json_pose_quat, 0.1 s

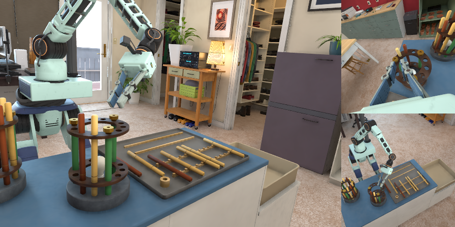R 643 -15 985, 40 -69 -60, -89 -45 -8, 18. Base. Camera 1232 -363 1131, -71 66 -25, 67 74 7
{"arm": {"position": [0.643, -0.015, 0.985], "rotation": [0.204, 0.752, -0.485, 0.396], "gripper": 0.018}, "base": [0.000, 0.000, 0.000]}

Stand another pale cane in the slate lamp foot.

{"arm": {"position": [0.629, 0.045, 0.974], "rotation": [0.156, 0.708, -0.580, 0.373]}}
